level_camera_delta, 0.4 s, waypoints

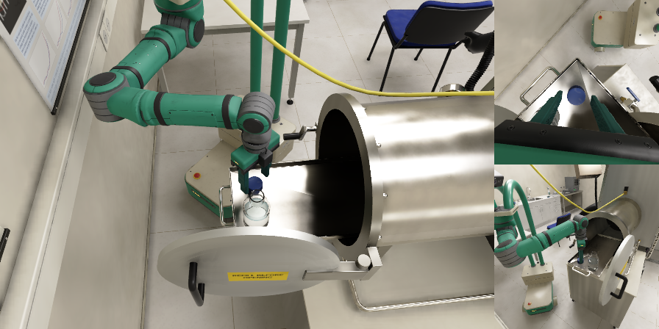R 20 821 526, 0 100 0, 72 0 69, 70. Camera 861, 0 82 58, 100 0 0

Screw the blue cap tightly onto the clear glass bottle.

R501522500500501500500
